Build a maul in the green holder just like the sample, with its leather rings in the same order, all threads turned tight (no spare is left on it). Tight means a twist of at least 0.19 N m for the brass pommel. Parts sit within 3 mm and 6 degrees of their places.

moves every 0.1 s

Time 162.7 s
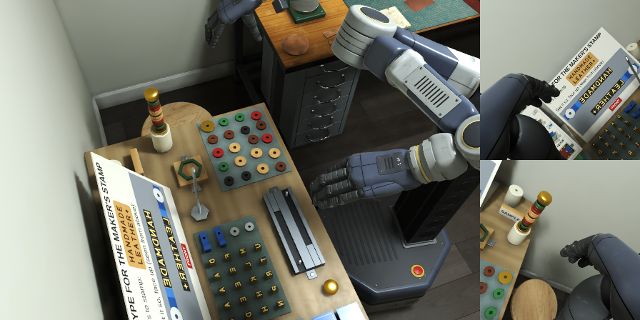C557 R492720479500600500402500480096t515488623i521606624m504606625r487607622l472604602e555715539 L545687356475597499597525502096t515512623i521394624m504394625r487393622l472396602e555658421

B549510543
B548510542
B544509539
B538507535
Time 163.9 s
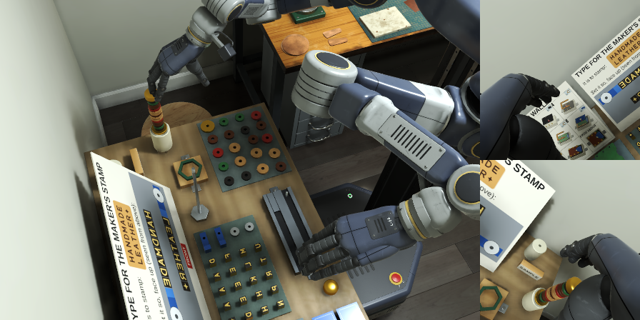C557 R465719442500600500407500464096t515488623i521606624m504606625r487607622l472604602e512715509 L539687330475597495595526519096t515512623i521394624m504394625r487393622l472396602e535657393

hold
hold
hold
hold
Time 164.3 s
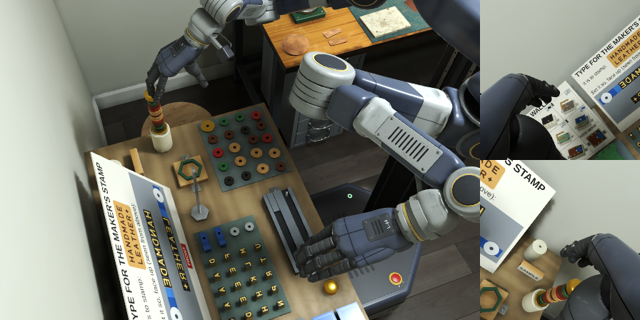C557 R464719441500600500407500464096t515488623i521606624m504606625r487607622l472604602e512715509 L538687330475597495595526519096t515512623i521394624m504394625r487393622l472396602e535657393

hold
Rm500499500
Ri498500500m500485500r500492501l500499501
Ri496500500m500453485r500462496l502480507
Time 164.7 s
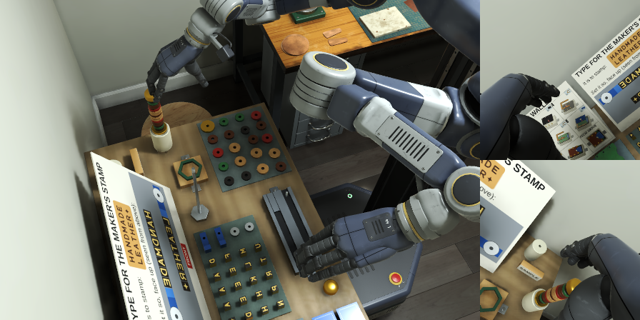C557 R464719441500600500407500464096t515488623i520606624m504596625r487601622l472603603e512715509 L538687330475597495595526519096t515512623i521394624m504394625r487393622l472396602e535657393

Ri495500500m501445465r502437471l505448498
Rm502459453r502447450l507438471
Ri498500500m502483465r502474452l505459452
Rm501495483r501496473l502487464
